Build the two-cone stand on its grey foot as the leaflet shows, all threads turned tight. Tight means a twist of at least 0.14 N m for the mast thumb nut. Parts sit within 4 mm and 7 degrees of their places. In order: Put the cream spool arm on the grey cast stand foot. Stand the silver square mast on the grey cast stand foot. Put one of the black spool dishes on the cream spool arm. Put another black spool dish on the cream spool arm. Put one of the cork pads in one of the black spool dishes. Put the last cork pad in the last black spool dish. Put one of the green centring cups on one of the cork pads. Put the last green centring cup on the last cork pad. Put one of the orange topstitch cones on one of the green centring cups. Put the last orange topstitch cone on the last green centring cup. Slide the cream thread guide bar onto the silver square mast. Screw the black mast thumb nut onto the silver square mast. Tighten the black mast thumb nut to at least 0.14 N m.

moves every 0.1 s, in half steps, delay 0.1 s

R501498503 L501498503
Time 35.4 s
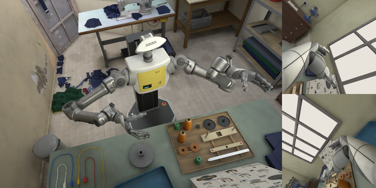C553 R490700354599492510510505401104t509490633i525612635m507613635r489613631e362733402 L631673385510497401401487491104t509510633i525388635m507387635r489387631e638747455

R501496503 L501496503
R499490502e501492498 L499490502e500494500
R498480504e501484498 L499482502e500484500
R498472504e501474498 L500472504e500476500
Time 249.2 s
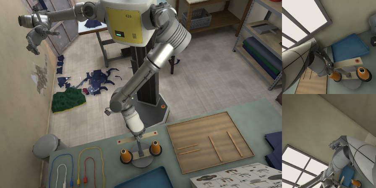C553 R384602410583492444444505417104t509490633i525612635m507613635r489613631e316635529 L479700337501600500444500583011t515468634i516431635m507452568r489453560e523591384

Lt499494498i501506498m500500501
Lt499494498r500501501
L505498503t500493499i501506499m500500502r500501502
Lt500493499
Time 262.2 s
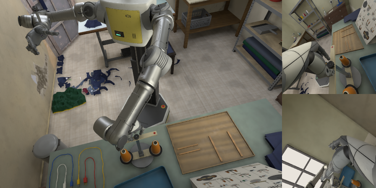C553 R384602410583492444444505417104t509490633i525612635m507613635r489613631e316635529 L478700337500600500423500436022t514476634i517422636m507454580r489456571e507617381

hold
hold
hold
hold
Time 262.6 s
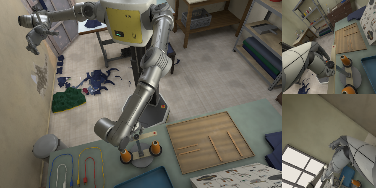C553 R384602410583492444444505417104t509490633i525612635m507613635r489613631e316635529 L478700337500600500425500434022t514476634i517422636m507454580r489456571e507618381

L506502501
hold
hold
hold
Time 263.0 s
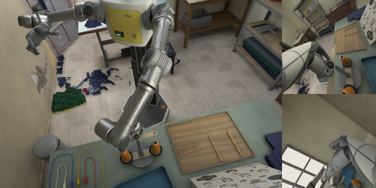C553 R384602410583492444444505417104t509490633i525612635m507613635r489613631e316635529 L479701337500600500425500434022t514476634i517422636m507454580r489456571e508618381

L503498502t501497500i500503500
L503498502500502500500t501494500i500507500
Lt502491500i500510500
L503498502500504500500t502490500i500511500
L503498502500508500500t500499499i500502499
L503498502500516500500t500493498i501509497m500500498r500500498
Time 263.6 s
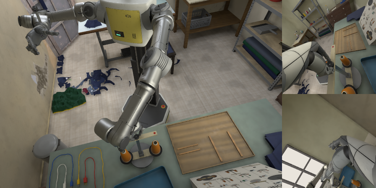C553 R384602410583492444444505417104t509490633i525612635m507613635r489613631e316635529 L479700337501600500424501436012t515469635i516429636m507453580r489456571e507618381

L503500502499538502500t501485495i502516494m500500496r500500497
L503498502499560502500t502480494i503519494r500500497
L503496504500572500500t501480494i503518494m500500497r500500497
L503496504500574500500t501480494i503519494m500500497r500500497
